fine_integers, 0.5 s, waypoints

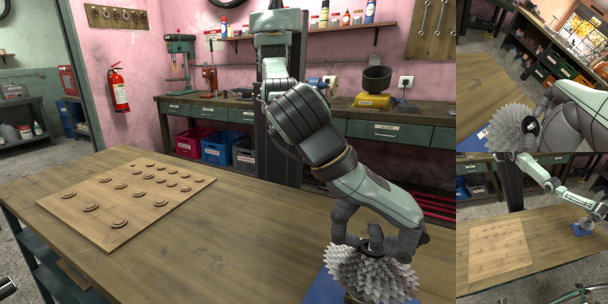R 777 315 138, 1 2 -100, -1 100 2, 19, tips 22 29 129, 23 82 130, 8 53 88, -13 48 79. Base. Camera 1150 226 450, -86 -36 -37, -36 93 -5
77658,31477,13833,-232,31341,281,1911,2215,2926,12854,2272,8237,13025,787,5258,8843,-1334,4831,7873,0,0,0

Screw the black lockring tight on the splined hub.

77645,31319,13790,4263,31102,290,307,2286,3384,12735,2381,7733,12912,787,5260,8169,-1333,4934,7303,0,1,0
